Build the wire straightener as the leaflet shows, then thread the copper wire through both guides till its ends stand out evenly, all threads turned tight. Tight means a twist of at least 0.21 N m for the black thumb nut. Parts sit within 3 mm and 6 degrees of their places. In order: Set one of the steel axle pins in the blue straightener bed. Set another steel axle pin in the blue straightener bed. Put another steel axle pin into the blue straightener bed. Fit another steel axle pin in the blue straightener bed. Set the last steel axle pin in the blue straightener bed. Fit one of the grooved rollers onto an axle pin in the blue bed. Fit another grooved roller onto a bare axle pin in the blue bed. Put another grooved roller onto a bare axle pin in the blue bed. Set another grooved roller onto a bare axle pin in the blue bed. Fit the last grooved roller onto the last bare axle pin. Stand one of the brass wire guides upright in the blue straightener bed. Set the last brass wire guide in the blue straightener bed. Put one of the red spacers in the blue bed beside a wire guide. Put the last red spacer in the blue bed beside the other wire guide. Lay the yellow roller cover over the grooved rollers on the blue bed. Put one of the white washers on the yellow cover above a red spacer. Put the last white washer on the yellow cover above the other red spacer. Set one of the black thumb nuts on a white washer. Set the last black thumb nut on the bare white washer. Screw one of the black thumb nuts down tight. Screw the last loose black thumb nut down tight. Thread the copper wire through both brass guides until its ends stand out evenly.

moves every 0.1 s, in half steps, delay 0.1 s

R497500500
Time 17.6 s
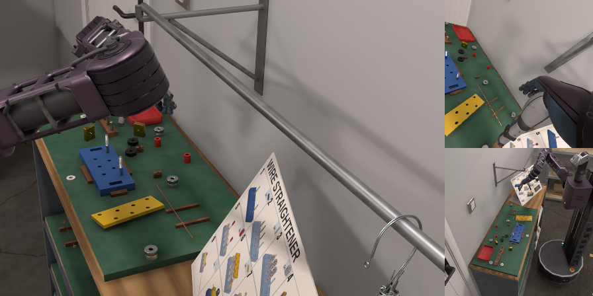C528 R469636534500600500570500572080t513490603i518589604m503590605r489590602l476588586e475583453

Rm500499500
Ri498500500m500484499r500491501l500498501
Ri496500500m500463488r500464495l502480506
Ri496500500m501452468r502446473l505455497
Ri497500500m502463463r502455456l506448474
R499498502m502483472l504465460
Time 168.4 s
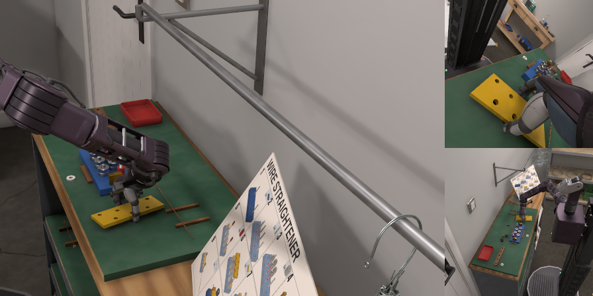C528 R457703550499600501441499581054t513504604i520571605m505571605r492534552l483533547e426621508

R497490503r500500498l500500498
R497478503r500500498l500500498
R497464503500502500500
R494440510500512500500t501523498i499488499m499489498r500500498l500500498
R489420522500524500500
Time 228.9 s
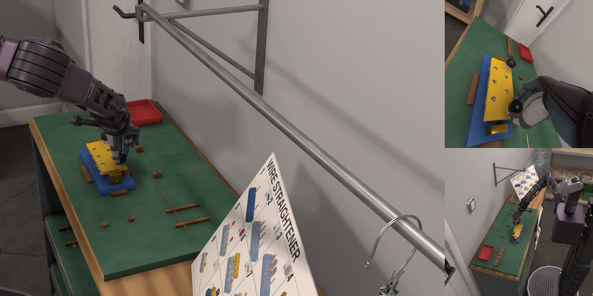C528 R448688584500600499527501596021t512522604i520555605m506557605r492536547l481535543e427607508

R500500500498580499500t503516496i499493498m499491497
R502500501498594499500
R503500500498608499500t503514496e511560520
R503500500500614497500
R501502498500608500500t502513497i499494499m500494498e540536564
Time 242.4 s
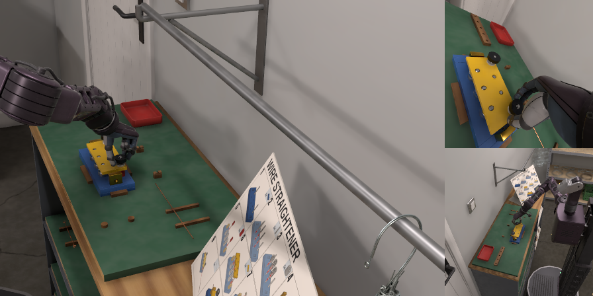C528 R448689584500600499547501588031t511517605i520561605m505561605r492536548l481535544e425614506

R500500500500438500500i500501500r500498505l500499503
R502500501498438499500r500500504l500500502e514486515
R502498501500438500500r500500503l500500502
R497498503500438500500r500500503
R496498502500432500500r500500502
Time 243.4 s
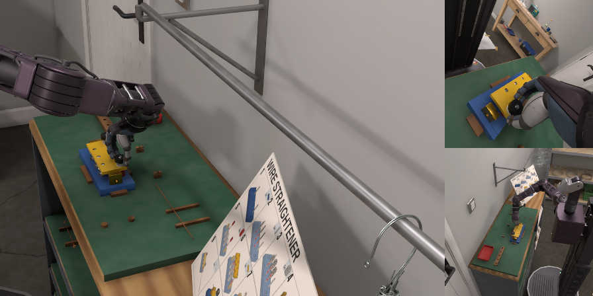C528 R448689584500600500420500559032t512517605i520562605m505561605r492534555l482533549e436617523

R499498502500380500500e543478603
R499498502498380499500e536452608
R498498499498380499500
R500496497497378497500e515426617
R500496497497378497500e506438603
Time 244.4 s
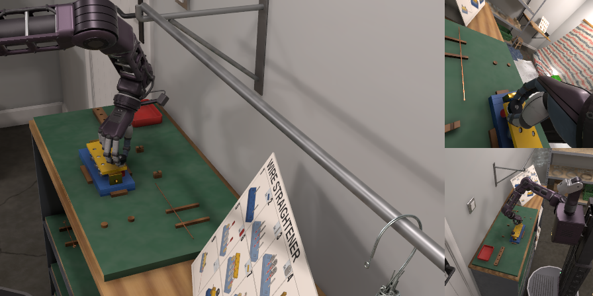C528 R449688584499600501458500409025t512520605i520558605m505558605r492534556l482533550e443600560

R499500502498514499500t501509497i500497499m500498499r500500498l500500499
R497500500501554498500t502516495i499494498m500494498l501500498e502508486
R497498500501594498500t502518495i499491498m500491497r500500497
R498498499500618500500t503518495l501500498e502518452
R497498500500622500500r500500498l500500498e499526428
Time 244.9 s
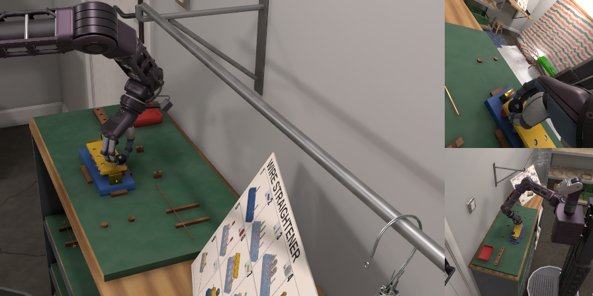C528 R449689584500600501417500444022t511523604i520557605m505557604r492533553l483533548e443602555

R497500500500622500500i499491498m499492497r500500498e494534407
R496500499500622500500r500500498l500500498e487540393
R496500499500622500500r500500498e477538387
R496500502500620500500
R496498502500622500500t504518495m500493498r500500498l500501498
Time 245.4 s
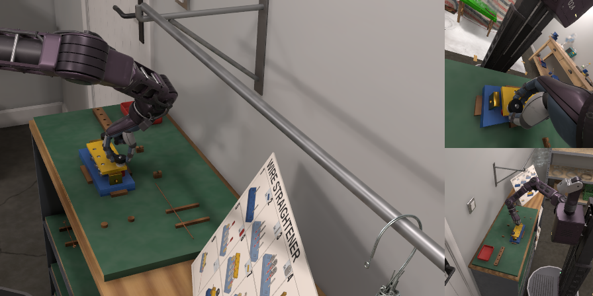C528 R449689584500600500410501544021t511523604i520557605m504556604r492533550l482533546e439610531

R496498502501620498500
R497500500501622498500
R497500500501618498500m500494498r500501499l500501499e452508418
R497500503501598498500t504516495i498492498r500501499
R497500503503576500500l500501499
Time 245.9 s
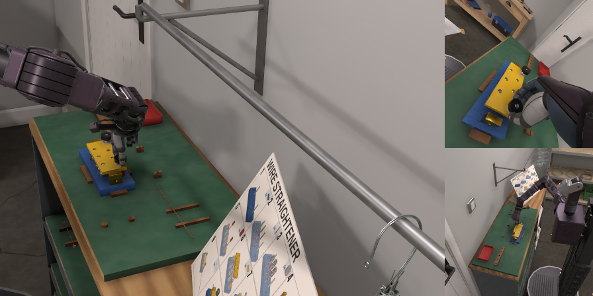C528 R449689584501600499487501599021t512523604i520557605m504556604r492534548l482535544e429610511

R497500503502566501500t504515496m501495498r500501499
R495500503502564501500t503514496i499493498
R495500503500566500500t502515496
R497500503500568500500
R497500503500572500500t504516495i499493498m500494498r499501499
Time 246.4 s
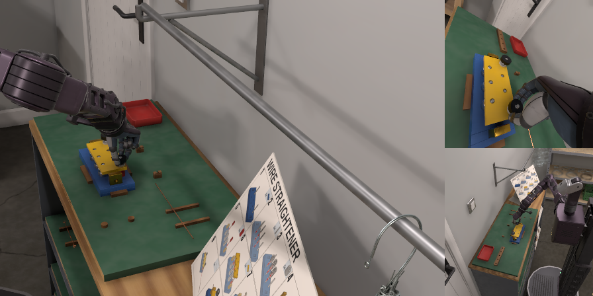C528 R449689584500600500547501588021t511523604i520557605m505557604r492535548l482535543e426611506

R499500502498586499500e493546496
R500500503498602499500t506517495
R500500503500616500500
R500500503501618498500t505517495i499491498m500493498r500501500
R500500503500588497500e541516565
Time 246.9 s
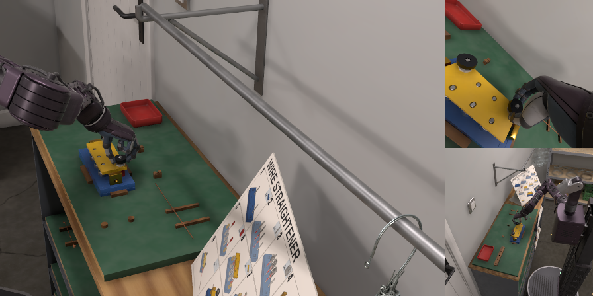C528 R448689584499600500596501527021t512523604i520557605m505557604r491536547l482535543e430621513

R500498503498544499500
hold
R500500503
Rt505515496i498493498m500495498
Rt503510498i499495499m500496499
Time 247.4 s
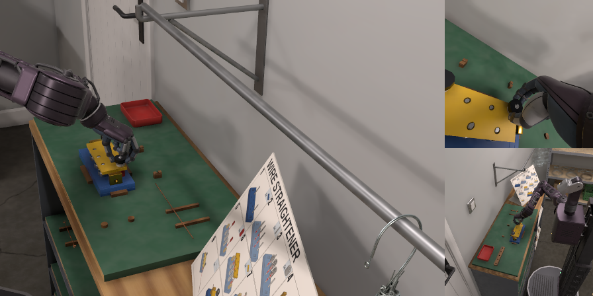C528 R448689584500600501600500509021t512522604i520557605m505556605r491536547l482535543e433621518

R500500503497498500500t501502500i500499500m500499500
R500500503497482500500t500499500i501502500m500502500
R500500503499442502500t500497500i500504500m500504500
R499500502499404502500t500497500i500504500m500504500
R498500499500386500500i500502500
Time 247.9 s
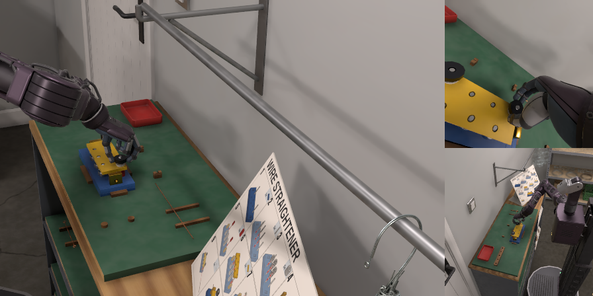C528 R449689584499600499591501542029t512519605i520560605m505560605r491536547l482535543e429619511

R498500499500386500500e468466454
R499500502501406498500t500499500r500499501l500500501
R500498503501426498500t501499500i500501500r500500503l500500502
R499500502502436501500m500501500r500499504l500499503
R500498500500438500500r500497504l501498505
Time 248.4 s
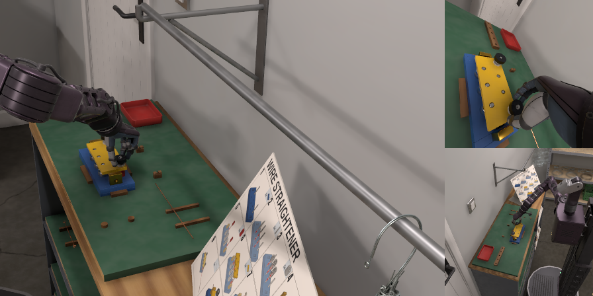C528 R448689584500600499535501594031t512517605i521561605m505561605r491536550l481535545e425613506

R502498501500440500500r500498504l500499503e511488515
R500500503500438500500i499500500r500499504
R497500503500438500500l500500501
R496498502500428500500
R496498502500408500500r500500501e522532535
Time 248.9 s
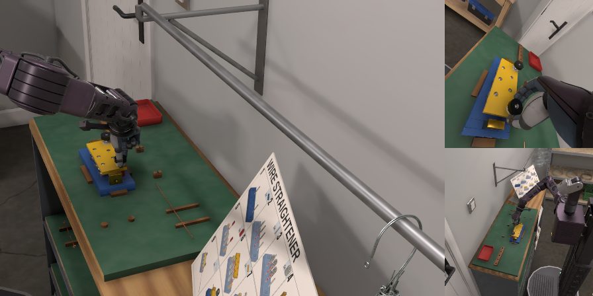C528 R449689584501600499482501598032t512517605i520562605m505562605r491534555l482533548e429613511

R496498502502390501500l501500501
R497500503502380501500
R499500502500378500500e546504588
R499500502498378499500l500500501e545490598
R499498502498378499500e540468604
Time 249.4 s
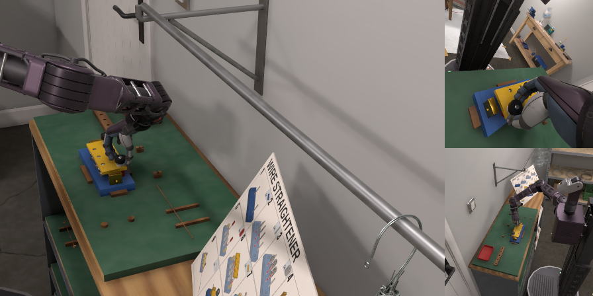C528 R448689584500600501408500538032t512517605i520562605m505562605r491534555l482533549e438617528

R499498502498378499500
R500498500498380499500l500499500
R500498497498380499500e514428615
R501496496500378497500e504434599
R500496497500378497500e498456572
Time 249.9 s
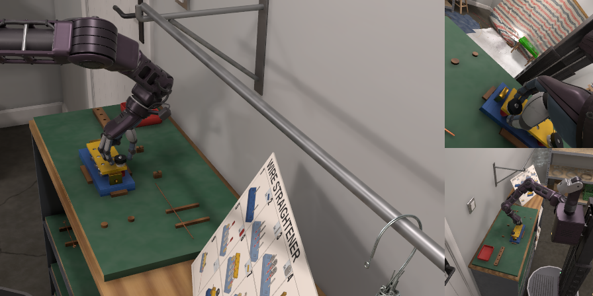C528 R448689584499600501421500439032t512517605i520562605m505562605r491534555l482533550e443603555

R500498497498398499500t500506500i500496500m500496500
R498500499498440499500
Ri500496500m500496500
R499498502500500500500i501500500m500499500
R497498500500522500500t501509497i500497499m500497499r500500499l501501499e500500497
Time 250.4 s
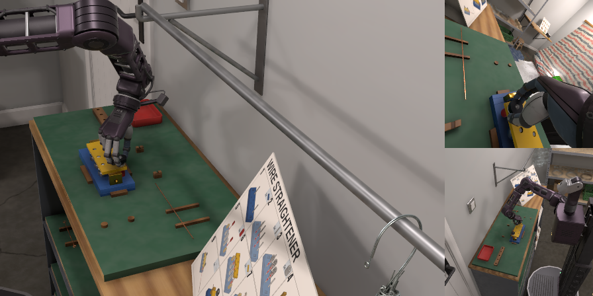C528 R449689584499600500457500410025t512521605i520559605m505559605r491534555l482532550e443600561

R497500500500564500500t502517495i499493498m500494498r500500497l501500498
R497500500498600499500t502519494i499491498m500492497e502516462
R497498500500618500500t502519494i499491498m500491497l501500498
R497498500500620500500r500500498l501500498
R497498500500622500500t504518495i498491498r500500498e492532406
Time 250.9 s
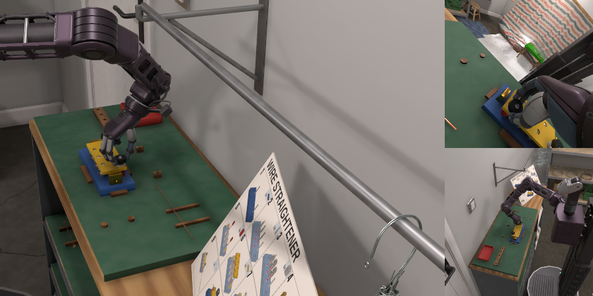C528 R449689584500600500403500477021t511523604i521557605m506557605r492533552l483533547e443604551

R497500500500620500500t504516495i498492498m499493498r500500498l500500498e484536393
R496500502500620500500t505517495r500500498l500500498e475540383
R496498502501620498500t504518495i499491498m499493498r500500498
R496498502501620498500r500500498l500501498
R496498502500618500500i499492498r500501498
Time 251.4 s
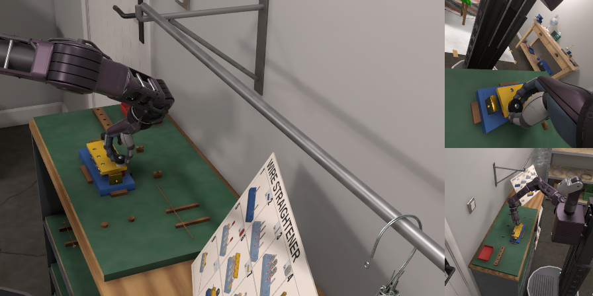C528 R449689584501600500424501565021t512523604i521557605m505556605r492533549l482533544e437611524

R496500502500614500500t504516495m500495498
R496500502500608500500t504515495i498493498m500496498l500501499
R496500502501592498500t504514496m501496499r500501499
R496500502501576498500t503513497m501497499
R497500503500568500500t503515496m500495499l500501500
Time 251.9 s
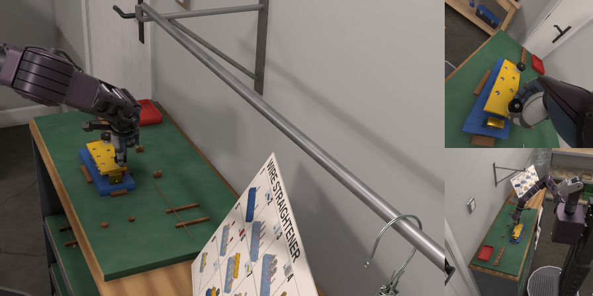C528 R449689584500600499500501600022t512523604i520558605m505557605r492535547l482535543e429607511

R496500505500566500500t504516495i499492498m500494498r499501499
R495500503500568500500t504514496i499493498m500496498
R497500503500572500500t504516495i499493498m500495498
R497500503500578500500
R497500503498592499500t505518495i499492498m500494498r500501500e493556496
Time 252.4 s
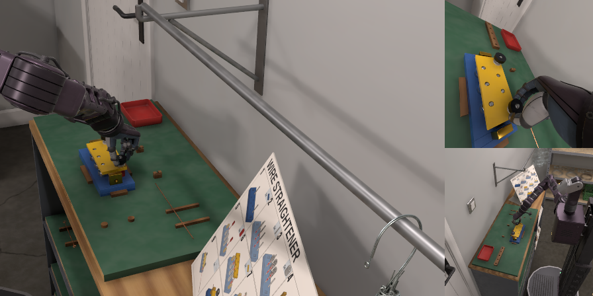C528 R449689584499600499555501583021t511523604i520557605m505557604r491535547l482535543e426612507

R499498504498606499500t505518494i498491498m500493498e508562518
R500498503500614497500t506519494
R499500504501612498500e546528572
R499498504500578497500
R502498504498536499500t505517495m500494498
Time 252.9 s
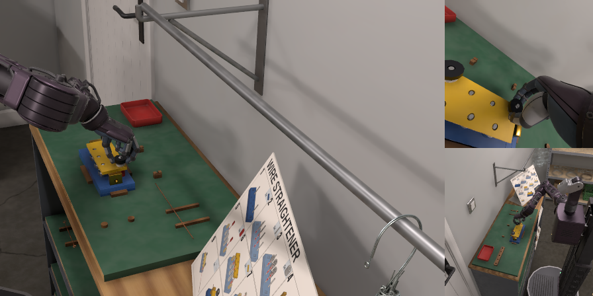C528 R448689584500600501599500512021t512523604i519557605m505556605r491536547l482535543e432622517

hold
Rt505516495i499493498m500495498
Rt504515496m500496499
Rt502508498i500496499m500498499
R500498503497496500500t500501500i500499500m500499500
R500500503499474502500t500498500i500502500m500502500
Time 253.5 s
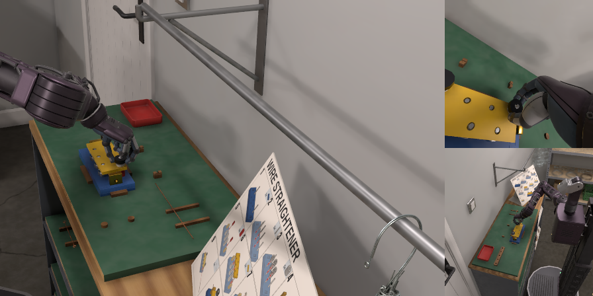C528 R449689584500600500600500509023t512521604i519557605m505556605r491536547l482535543e432622518

R499500504499432502500t500497500i500504500m500504500e472476449
R497500503500398500500t501497500i500504500m500504500
R497500500500384500500i500502500
R497500497500390500500e473468464
R500498500500410500500t500499500r500500501l500500501
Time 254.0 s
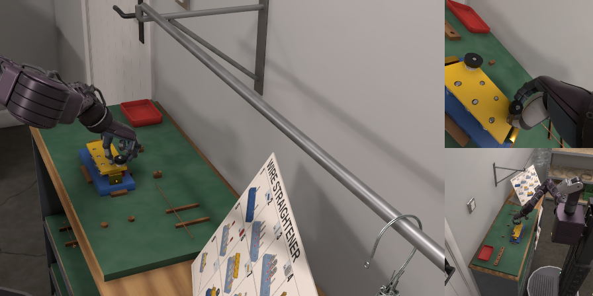C528 R448689584499600499571501570030t513517605i519561605m505560605r491536547l482535543e425616506

R500498503501428498500m501501500r500498503l500498502
R499500502502436501500i501501500r500497504l501498505
R500500500500438500500r500499504l500499503
R502498501498438499500r500500503e515492516
R500498503500438500500r500500502l500500501
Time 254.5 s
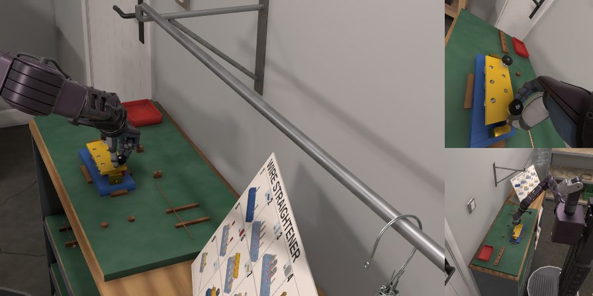C528 R449689584501600499513501599032t512517605i520562605m505561605r491534552l481534547e427610508

R496500502502438501500r500500502
R496498502500426500500l501500501
R496500502500404500500r500500502l500500501
R496498505500386500500l500500501e534534556
R496500505502380501500l500500501e539526571
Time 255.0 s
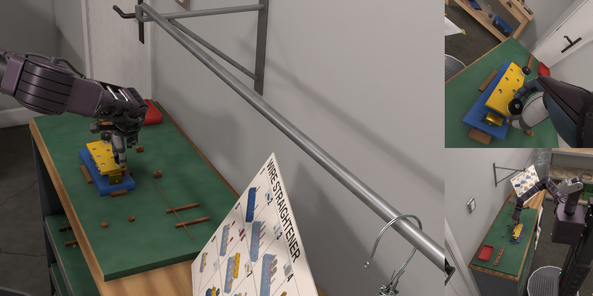C528 R449689584501600500444501583032t512517605i520562605m506561605r491534554l481534548e433616517

R497500500500378500500r500500501
R499498502500378500500e544490599
R497500500498380499500l501500501e538466602
R499498502498378499500
R498498499498378499500
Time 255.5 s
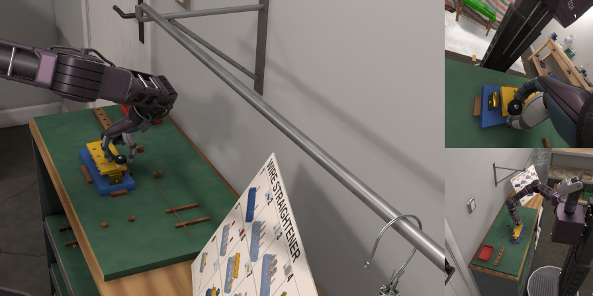C528 R448689584500600501400500493032t512517605i520562605m506561605r491534555l482534550e442613540

R500498497498380499500l500499501e512428617
R501496496498380499500e503438598
R500496497498380499500
R498498499498404499500t500506500i500495500m500496500e496474539
R498500499498450499500
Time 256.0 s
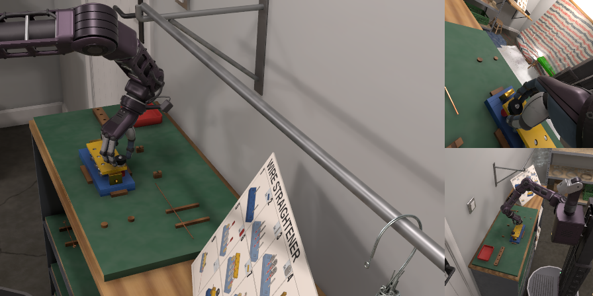C528 R449689584499600500446500416032t512517605i520562605m506561605r491534555l482533550e443600560

R499500502500488500500m500496500
Ri499500500m499500500
R497498500500528500500t501509498i499497499m500497499r500500499l500500498
R497498500498572499500t501516495i499493498m500494498r500500497l501500498
R497500500500606500500t502519494i499491498m500491497e503520457
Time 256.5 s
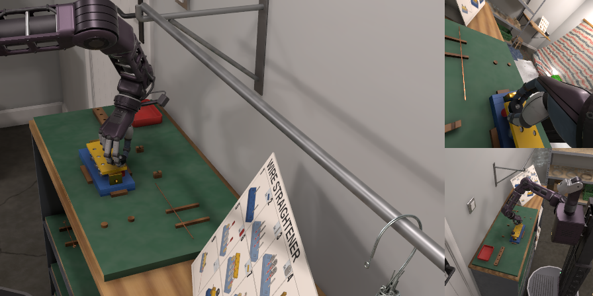C528 R449689584500600500447500415024t512522605i520558605m505558605r491534555l482533550e443601559

R497500500501618498500l501501498
R496498502501620498500t502518494i499491498m499490497r500500498
R496500502500622500500r500500498l501500498e492538403
R496500502500620500500r500500498l500500498e482540389
R496500502500620500500e472544380
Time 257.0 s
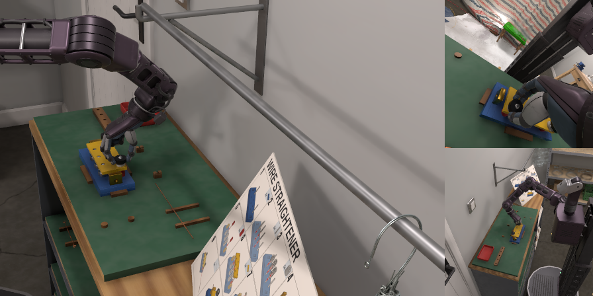C528 R449689584500600500400500502021t513523604i520557605m505557605r492534552l483533547e442608539

R497500503500620500500m500492497r500500498l500500498
R497500503500620500500
R497498503501618498500t500518495i499493498m500493498r500501498l500501498
R499500502501612498500t500517495r500501498
R499500502500604500500i499494498m500494498
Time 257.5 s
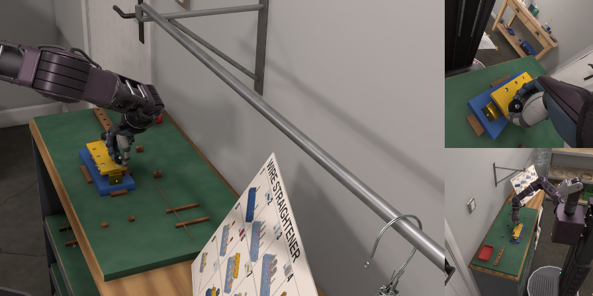C528 R449689584501600500450501587022t512522604i520556605m505557605r492534549l482534544e432611515

R500500503500590500500t501515496r500501499l500501499
R500500503500576500500
R500500503500568500500
R499500504500566500500r500501499
R497500503500570500500
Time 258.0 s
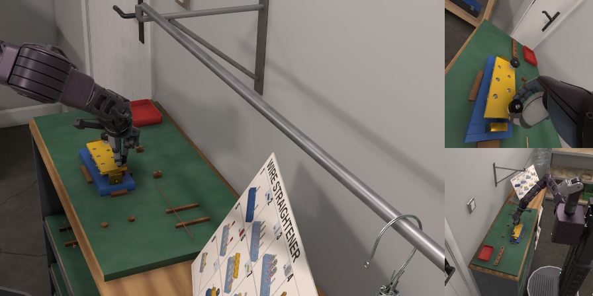C528 R448689584500600499524501597022t511522604i520556604m505557605r492535547l482535543e428606510

R502500501500572500500t503517495i499495499
R502500501500580500500
R502500501498594499500e497552503
R502500501500608497500t504516495i498494498m500492497
R502500501501616498500
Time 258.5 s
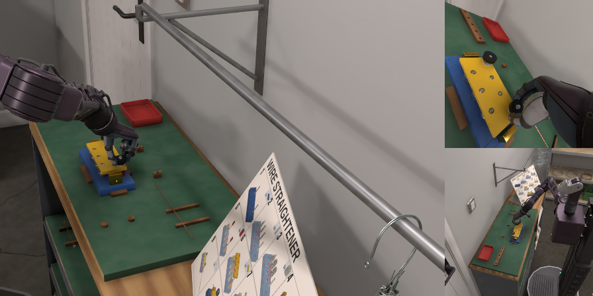C528 R448689584499600499583501555022t512523604i520557605m505558605r492536547l482535543e427619509

R503500503501606498500e543528566
R502500501498568499500t502518494i499492498m499491497
R502498501498528499500t503519494
hold
hold
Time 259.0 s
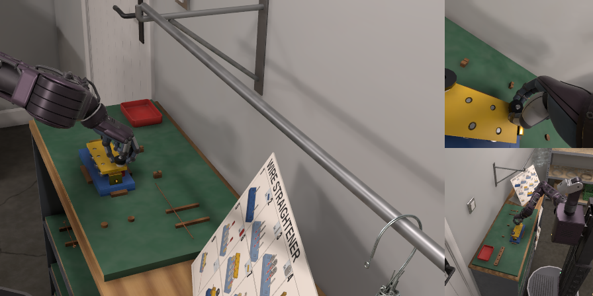C528 R449689584500600500600500509021t512522604i520556605m505557605r492536547l482535543e432622518

Rt502514496i499495499m500494498
R500500500497490500500t500504499i500498499m500498499
R500500500499452502500t499499500i500501500m500501500
R500500500500414500500t499497500i500503500m500504500e463470439
R498500499500392500500t499497500i500504500m500504500
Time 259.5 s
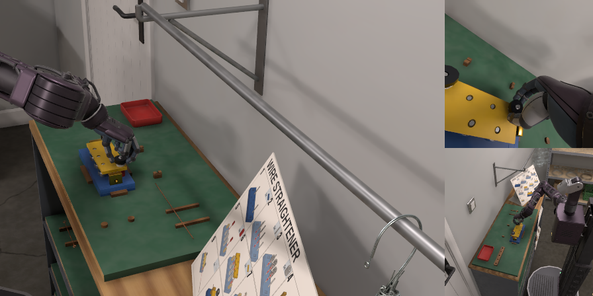C528 R449689584499600500596501529024t513520604i520556604m505557604r492536547l482535543e429620512

R497500500500388500500i500503500
R499500502502400501500t500498500m500501500r500500501l500500501
R500498503503416500500r500499502l500499502e497470492
R499498502502428501500t500499500i500501501m500501501r500499503l501498503
R500498503500432500500i500502501r500497504l500499502
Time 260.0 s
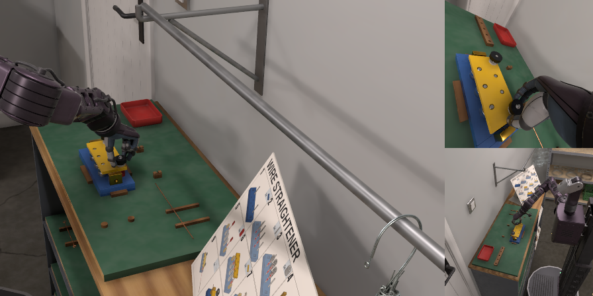C528 R449689584500600499543501590031t512517604i520560605m505561605r492535548l482534544e425612506

R502498501500438500500r500499505l501498503e514486515
R500498503501440498500
R496500502500438500500m501500500l501499502
R496500502500418500500r500500502l500500501
R496500502500398500500l500500501e522540535
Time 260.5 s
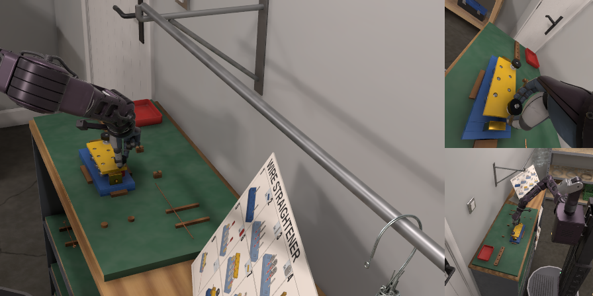C528 R449689584500600499482501598032t512517604i520562605m505562605r492534554l482532548e429612511

R497498503502386501500r500500502l500500501
R497498503502392501500t500505500i500495500m500495500l500501502
R497496503502426501500
Rt500505500i500495500m500495500
R497500500498496499500i500498499m500499499
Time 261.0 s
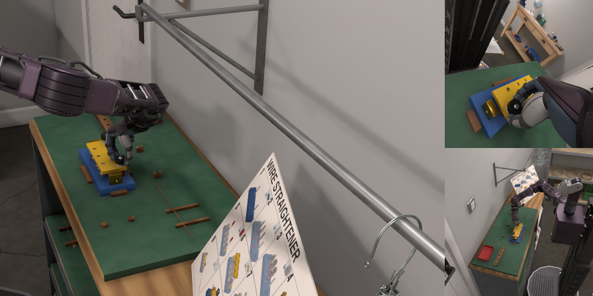C528 R449689584500600501422499562026t512519605i520558606m506558605r492534556l482533550e435618522

R497500500498508499500t501509498i499496499m500497499r500500498l500500499
R497500500498542499500t502516496i499493498m499494497l500500498
R499500502498582499500t502517495i499492498m499493497r500500497e468486443
R497500500501606498500t502518495i499490498m499492497l501500498
R497500500501610498500t504519494i499489497m500493498r500500498l501500498
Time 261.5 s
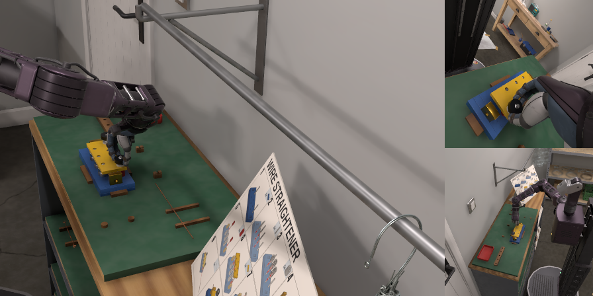C528 R449689584501600499458501591021t511522604i520557605m505555604r492534553l482533548e431616514

R497498500500598500500r500500498
R496498502500582500500t506517495i498490497r500500498l500500498
R496500502500572500500t506516495m500494498r500500498l500500498
R496500502500570500500t506515496i498492498m500495499r500500498
R495500503500572500500t506513497i498493498m500496499r499500498l500500498
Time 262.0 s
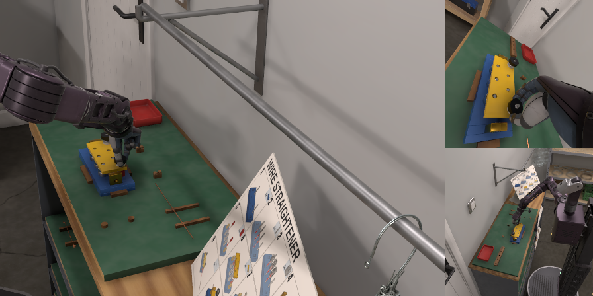C528 R449689584500600499522501597020t510522604i520556605m505555604r492534550l482533545e425615506

R496498502501574498500t507512497r499500498
R497500503501582498500t507510498i499494499m500497499r500501498l500501499
R497500503501596498500l500501499
R497498503500608497500t507509498r500501499e531526543
R499498504500608497500t508509498r500501499l500501499
